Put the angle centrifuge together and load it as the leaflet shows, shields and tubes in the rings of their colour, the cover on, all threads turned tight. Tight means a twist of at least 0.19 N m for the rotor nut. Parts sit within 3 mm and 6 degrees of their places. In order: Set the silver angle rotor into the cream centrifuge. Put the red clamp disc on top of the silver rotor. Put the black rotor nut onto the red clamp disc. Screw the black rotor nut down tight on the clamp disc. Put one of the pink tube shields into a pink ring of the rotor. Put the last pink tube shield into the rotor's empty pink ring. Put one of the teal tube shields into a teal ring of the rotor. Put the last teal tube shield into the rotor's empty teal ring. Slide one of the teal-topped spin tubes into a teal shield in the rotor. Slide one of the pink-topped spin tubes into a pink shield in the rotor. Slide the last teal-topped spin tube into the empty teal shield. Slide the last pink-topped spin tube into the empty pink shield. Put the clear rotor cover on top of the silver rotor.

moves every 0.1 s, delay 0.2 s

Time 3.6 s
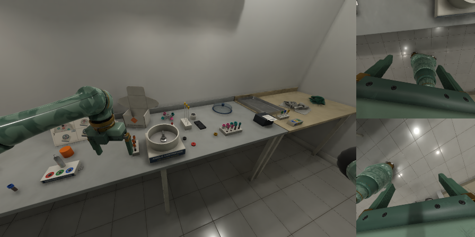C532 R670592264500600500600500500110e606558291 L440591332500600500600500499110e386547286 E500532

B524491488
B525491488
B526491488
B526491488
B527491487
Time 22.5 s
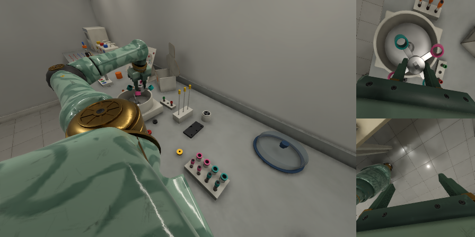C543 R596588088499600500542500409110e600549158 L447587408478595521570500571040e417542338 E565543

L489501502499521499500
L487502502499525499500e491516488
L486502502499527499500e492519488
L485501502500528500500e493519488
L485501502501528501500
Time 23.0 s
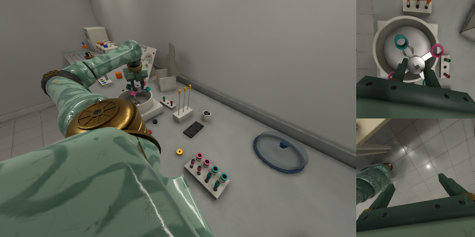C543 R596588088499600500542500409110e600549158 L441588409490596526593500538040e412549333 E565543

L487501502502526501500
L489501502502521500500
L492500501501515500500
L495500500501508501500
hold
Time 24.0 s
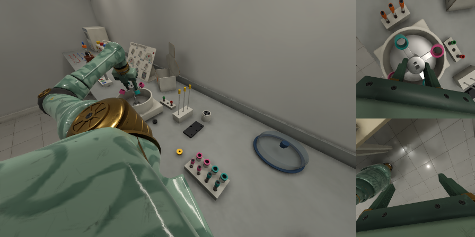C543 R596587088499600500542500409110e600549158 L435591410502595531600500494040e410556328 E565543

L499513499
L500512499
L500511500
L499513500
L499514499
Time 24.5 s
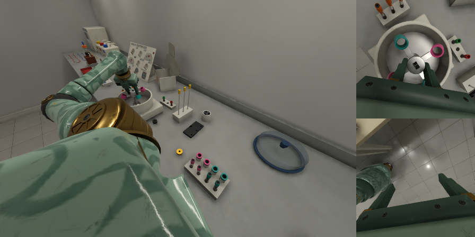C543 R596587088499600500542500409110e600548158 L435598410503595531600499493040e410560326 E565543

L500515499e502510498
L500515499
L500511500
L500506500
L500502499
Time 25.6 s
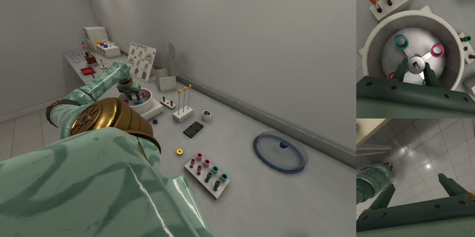C543 R596588088499600500542500409110e600549158 L435607410503595531600499493040e411565325 E565543

hold
hold
hold
L500498500
L500486500
L501475497
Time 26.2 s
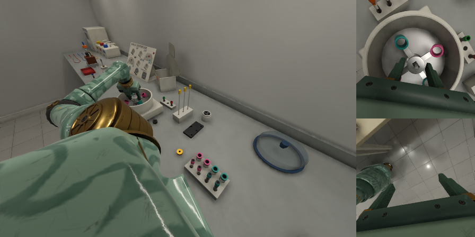C543 R596588088499600500542500409110e600549158 L435607410503595531600499493051e411564325 E565543

L509477484498499500500e494490495
L517485469496499500500e491492489
L523492457494499500500e488488485
Re500500500 L527497450492499499500e488485484
L528502447490499499500e490483487
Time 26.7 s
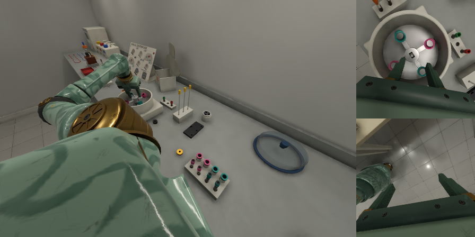C543 R596588088499600500542500409110e600549158 L441597398502596526600499494051e406558321 E565543

L525510448488499500500e493486491
L522525455488499501500e497493496
L518538463490500501500e499505496
L516544468492500500500e501512497
L515543471493499500500e501513498
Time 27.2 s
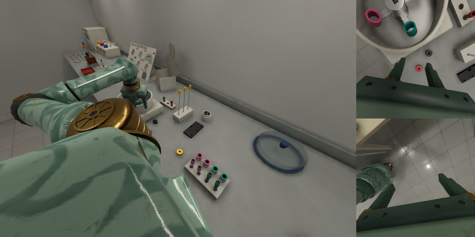C543 R596588088499600500542500409110e600549158 L454607373501600509600500495051e403554316 E565543

L511534476494499500500
L508524483
L505513491498500500500
hold
hold
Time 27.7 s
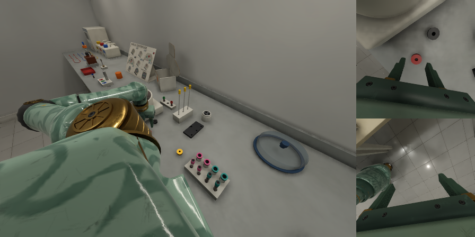C543 R596588088499600500542500409110e600549158 L459623363500600501600500497051e404559316 E565543

hold
hold
L499509500e500495503
L500519500e500493505
L500520500e501494506
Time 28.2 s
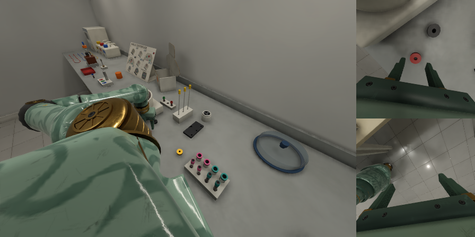C543 R596588088499600500542500409110e600549158 L459626362500600500600500497051e404558317 E565543

L500517500e501493506
L500511500e500494504
L499506499500500499478
hold
hold
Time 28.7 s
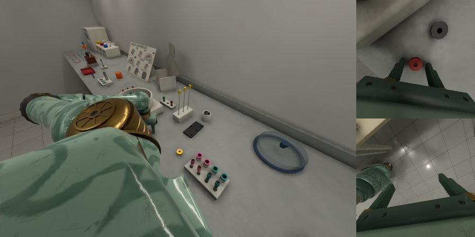C543 R596588088499600500542500409110e600549158 L459633362500600500600500497046e405555320 E565543

hold
L500497501
L499486502500500500493
L497473505500500500504e498487500
L493462513499499500500e499484502
L489456522498497500500e500481505
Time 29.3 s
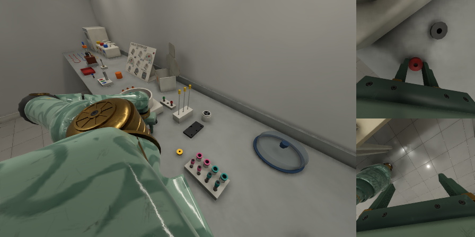C543 R596588088499600500542500409110e600549158 L459627363501600500600499497033e404553319 E565543

L487454527498496500500e503480509
L486453529499494500500e504479510
L484457532499489500500e506480512
L481463536498485501500e509482516
L477475543499483501500e513488521
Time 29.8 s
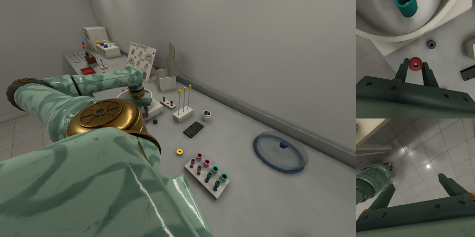C543 R596588088499600500542500409110e600549158 L452603378502600497600498508033e405542323 E565543

L474486549501482501500e515495523
L473493550502482501500e517500524
L474496548502484501500e520501526
L478498540502487502500e519502522
L483499530503490502500
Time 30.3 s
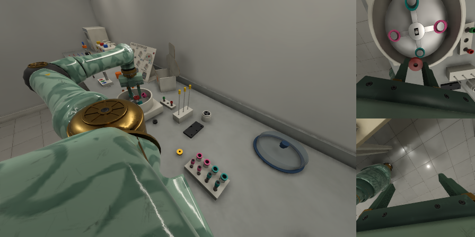C543 R596588088499600500542500409110e600549158 L440595400502600497593499536033e414539336 E565543

L490500516503494501500
L497500505
hold
hold
L499507500499500500500
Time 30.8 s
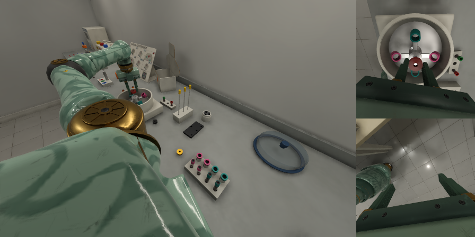C543 R596588088499600500542500409110e600549158 L435594410501600500588499547033e418539340 E565543

L499513499
L499514499
L499513499
L500510500
L500507500
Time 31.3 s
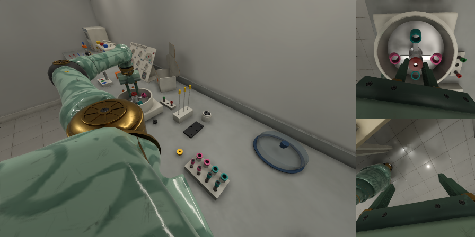C543 R596588088499600500542500409110e600549158 L435600410501600499588500547033e418540340 E565543

L500503500
hold
hold
L500500500500500500512
hold
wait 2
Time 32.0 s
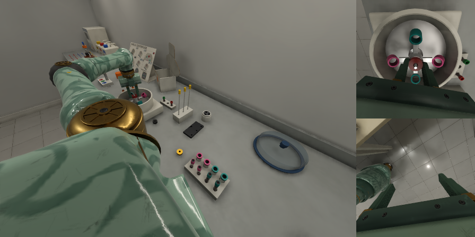C543 R596588088499600500542500409110e600549158 L435602410501600499588500547033e418541340 E565543

hold
hold
L500492499
L500481500
L506477493499498499500e497495497
L517482482497495497500e493494492
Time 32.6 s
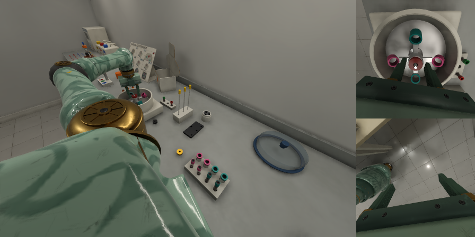C543 R596588088499600500542500409110e600549158 L435600410501600499588500547045e418540340 E565543

L527491472496493496500e490494489
L534499465495492496500e489493487
L537506462494490495503e490494488
L538511462494489496500e493496491
L535520468497490498500e496501495
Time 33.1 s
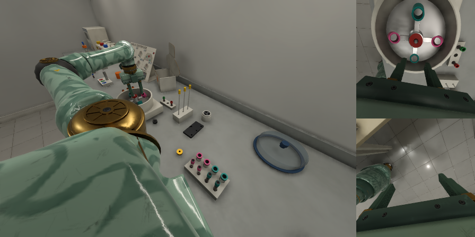C543 R596588088499600500542500409110e600549158 L447594397507600494583498556045e413536334 E565543

L529533477501493502500e499504499
L522542485504494504500e502506503
L517545490505493505500e506507508
L513540493504492505500e508506510
L510531495503494504500e508504510
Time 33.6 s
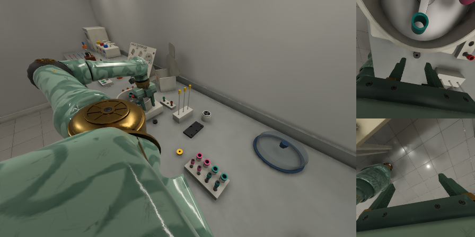C543 R596588088499600500542500409110e600549158 L463610384505600495573500569048e414538335 E565543

L505519497502496502500
L502507499
L500501499501500500500
hold
hold
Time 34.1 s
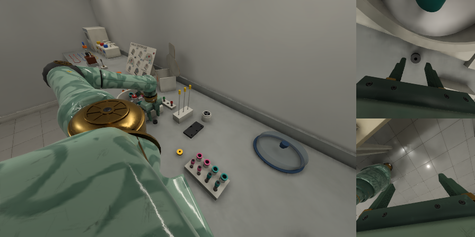C543 R596588088499600500542500409110e600549158 L467622382500600500567500574048e416540338 E565543

L499510501500497500500
L499519500500495500500
L500521500500494500500
L499518500500495500500
L500512500500497499500e502505502
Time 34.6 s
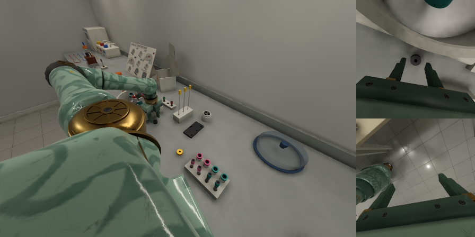C543 R596588088499600500542500409110e600549158 L466628382499600500563500577048e418540340 E565543

L500506500500499499476
L499502500
hold
hold
hold
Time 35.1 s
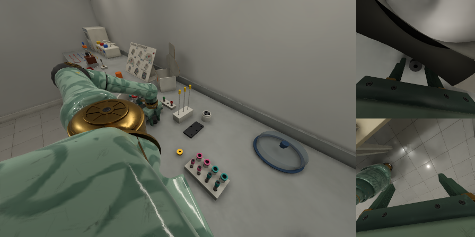C543 R596588088499600500542500409110e600549158 L466632383500600500560500580048e419542341 E565543

hold
L500498500
L500487500500499500500
L499474502500497500493
L496462506499491498504e491493490
